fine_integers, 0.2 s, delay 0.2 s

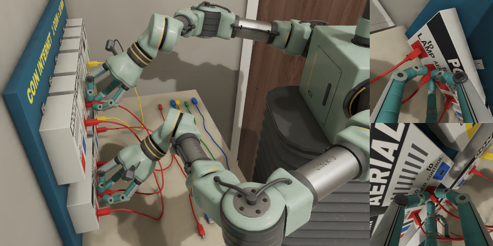R 689 62 1113, 73 19 -66, -64 -17 -75, 15, tips 0 -11 144, 17 8 146, -16 8 146. L 652 217 955, 74 22 -63, 61 17 77, 12, tips 0 7 142, 16 -8 146, -16 -8 146. Base. Camera 449 703 1504, 1 -81 -58, -100 -2 0
68878,6200,111292,-18932,14540,-6689,1515,0,-1101,14380,1653,773,14570,-1567,773,14582,65198,21720,95486,14851,19583,9373,1247,0,691,14227,1627,-781,14571,-1594,-780,14571,0,0,0

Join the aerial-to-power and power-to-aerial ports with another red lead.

68740,6178,111369,-18933,14533,-6695,2387,0,-1901,14680,1753,972,14670,-1767,973,14682,65066,21716,95559,14842,19574,9384,2428,0,2072,14646,1727,-981,14671,-1794,-980,14671,-22,-2,1
